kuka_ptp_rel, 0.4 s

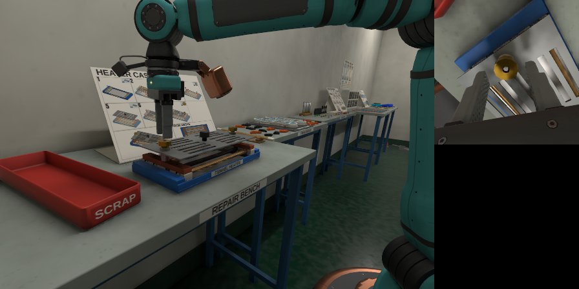R joints -63 6 92 0 82 148, 364 587 117, 0 0 -100, 100 9 0, 44. Camera -136 673 217, 89 -39 -25, -40 -92 3

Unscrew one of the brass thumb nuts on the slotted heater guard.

PTP_REL {A1 -0.01, A2 0.02, A3 1.28, A4 0.00, A5 -1.32, A6 0.01}
